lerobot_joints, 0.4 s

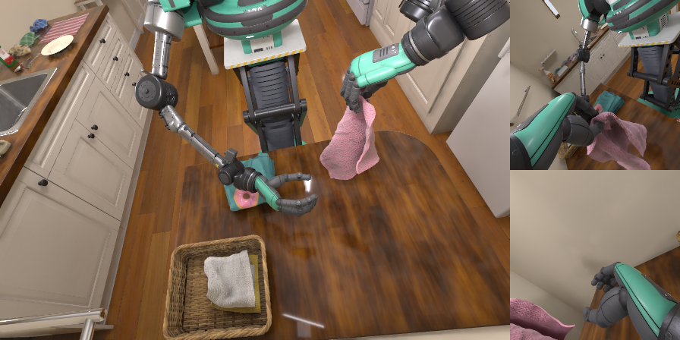R joints 51 28 -81 69 31 25 115, 555 56 1004, -4 100 0, 100 4 1, 44, tips 15 17 124, 21 76 126, 4 77 125, -13 77 122, -28 79 110. L joints 61 43 -38 85 109 -106 -67, 446 189 1157, -4 -10 -99, 35 93 -11, 0, tips 21 -44 122, 22 -59 127, 4 -52 125, -13 -48 122, -27 -50 109. Torso joints 374. Base. Camera 853 16 1556, -56 -13 -82, 7 98 -20
{"right_j1.pos": 50.9, "right_j2.pos": 27.9, "right_j3.pos": -81.0, "right_j4.pos": 68.7, "right_j5.pos": 31.5, "right_j6.pos": 24.9, "right_j7.pos": 115.3, "right_grip.pos": 46, "right_thumb_x.pos": 15.2, "right_thumb_y.pos": 17.4, "right_thumb_z.pos": 124.4, "right_index_x.pos": 21.3, "right_index_y.pos": 76.4, "right_index_z.pos": 125.5, "right_middle_x.pos": 4.2, "right_middle_y.pos": 76.6, "right_middle_z.pos": 125.5, "right_ring_x.pos": -12.7, "right_ring_y.pos": 77.4, "right_ring_z.pos": 121.7, "right_little_x.pos": -28.0, "right_little_y.pos": 78.6, "right_little_z.pos": 109.6, "left_j1.pos": 61.4, "left_j2.pos": 43.1, "left_j3.pos": -37.9, "left_j4.pos": 85.4, "left_j5.pos": 108.5, "left_j6.pos": -105.7, "left_j7.pos": -67.4, "left_grip.pos": 0, "left_thumb_x.pos": 21.1, "left_thumb_y.pos": -44.2, "left_thumb_z.pos": 122.2, "left_index_x.pos": 22.4, "left_index_y.pos": -58.6, "left_index_z.pos": 126.6, "left_middle_x.pos": 3.9, "left_middle_y.pos": -52.4, "left_middle_z.pos": 124.8, "left_ring_x.pos": -12.7, "left_ring_y.pos": -48.3, "left_ring_z.pos": 122.1, "left_little_x.pos": -27.1, "left_little_y.pos": -50.5, "left_little_z.pos": 109.3, "t1.pos": 373.6, "forward.pos": 0.0, "left.pos": 0.0, "turn_left.pos": 0.0}

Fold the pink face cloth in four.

{"right_j1.pos": 50.9, "right_j2.pos": 27.9, "right_j3.pos": -81.0, "right_j4.pos": 68.7, "right_j5.pos": 31.5, "right_j6.pos": 24.9, "right_j7.pos": 115.3, "right_grip.pos": 46, "right_thumb_x.pos": 15.3, "right_thumb_y.pos": 16.8, "right_thumb_z.pos": 124.4, "right_index_x.pos": 21.2, "right_index_y.pos": 76.9, "right_index_z.pos": 125.5, "right_middle_x.pos": 4.2, "right_middle_y.pos": 76.6, "right_middle_z.pos": 125.5, "right_ring_x.pos": -12.7, "right_ring_y.pos": 77.2, "right_ring_z.pos": 121.7, "right_little_x.pos": -27.8, "right_little_y.pos": 79.2, "right_little_z.pos": 109.6, "left_j1.pos": 61.4, "left_j2.pos": 43.1, "left_j3.pos": -38.0, "left_j4.pos": 85.3, "left_j5.pos": 108.5, "left_j6.pos": -105.7, "left_j7.pos": -67.4, "left_grip.pos": 0, "left_thumb_x.pos": 20.4, "left_thumb_y.pos": -74.0, "left_thumb_z.pos": 105.1, "left_index_x.pos": 19.2, "left_index_y.pos": -34.0, "left_index_z.pos": 115.5, "left_middle_x.pos": 4.7, "left_middle_y.pos": -43.5, "left_middle_z.pos": 119.8, "left_ring_x.pos": -12.7, "left_ring_y.pos": -48.7, "left_ring_z.pos": 122.1, "left_little_x.pos": -27.1, "left_little_y.pos": -50.9, "left_little_z.pos": 109.3, "t1.pos": 373.6, "forward.pos": 0.0, "left.pos": 0.0, "turn_left.pos": 0.0}
